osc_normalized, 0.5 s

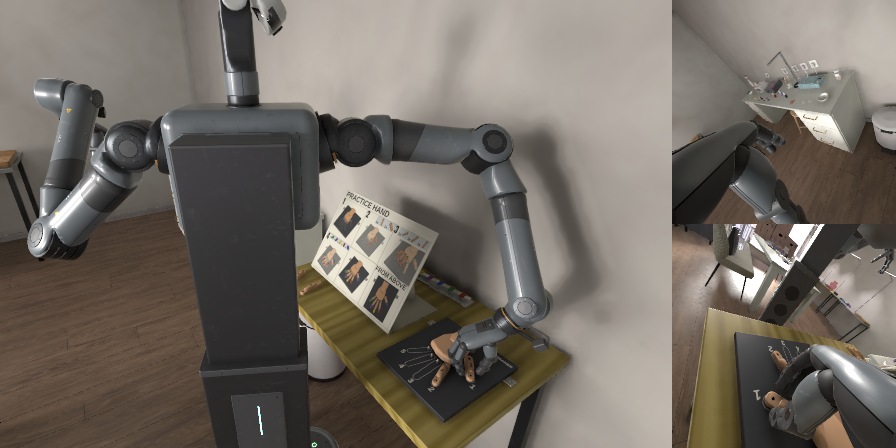R -102 -494 39, 0 1 -100, 26 97 1, 25, tips 17 26 123, 25 67 124, 6 68 125, -13 40 66. L 374 450 441, 0 0 -100, -100 0 0, 96, tips 17 13 122, 29 -106 123, 6 -107 125, -18 -107 121. Base. Camera -716 -105 716, 91 -9 -42, -10 -99 0

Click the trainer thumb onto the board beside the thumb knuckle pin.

[-0.002, -0.001, -0.043, 0.000, 0.000, 0.000, 0.47, 0.000, 0.000, 0.000, 0.000, 0.000, 0.000, 0.000, 0.000, 0.000, 0.000, 0.000, 0.000, 0.000, 0.000, 0.000, 0.000, 0.000, 0.000, -1.00, 0.000, 0.000, 0.000, 0.000, 0.000, 0.000, 0.000, 0.000, 0.000, 0.000, 0.000, 0.000, 0.000, 0.000, 0.000]
